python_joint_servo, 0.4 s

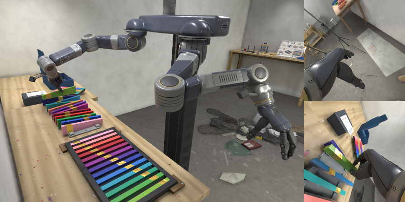R joints 53 85 -106 63 59 -102 93, 451 -501 953, -43 -1 -90, 2 -100 0, 1, tips 15 36 124, 16 60 125, 6 44 67, -10 40 59, -21 40 53. L joints 32 72 92 121 -42 -83 -64, 90 570 1000, 4 -4 -100, -4 -100 4, 96, tips 15 12 123, 21 -106 124, 4 -106 125, -13 -107 122, -28 -104 102. Torso joints 638. Base. Camera 730 743 1371, -59 -71 -38, -78 62 3
right.servo_j([0.920, 1.475, -1.857, 1.106, 1.034, -1.789, 1.621])
right.gripper.move(0.001)
right.move_thumb(0.015, 0.036, 0.124)
right.move_index(0.016, 0.060, 0.125)
right.move_middle(0.006, 0.044, 0.067)
right.move_ring(-0.010, 0.040, 0.059)
right.move_little(-0.021, 0.040, 0.053)
left.servo_j([0.559, 1.265, 1.614, 2.110, -0.727, -1.454, -1.109])
left.gripper.move(0.096)
left.move_thumb(0.015, 0.012, 0.123)
left.move_index(0.021, -0.106, 0.124)
left.move_middle(0.004, -0.106, 0.125)
left.move_ring(-0.013, -0.107, 0.122)
left.move_little(-0.028, -0.104, 0.102)
torso.move(0.638)
base.move(0.000, 0.000, 0.000)

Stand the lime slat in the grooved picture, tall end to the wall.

right.servo_j([0.857, 1.512, -1.857, 1.373, 1.014, -1.823, 1.648])
right.gripper.move(0.000)
right.move_thumb(0.016, 0.046, 0.121)
right.move_index(0.017, 0.049, 0.121)
right.move_middle(0.007, 0.045, 0.063)
right.move_ring(-0.010, 0.042, 0.057)
right.move_little(-0.021, 0.041, 0.052)
left.servo_j([0.560, 1.267, 1.610, 2.110, -0.732, -1.456, -1.107])
torso.move(0.637)
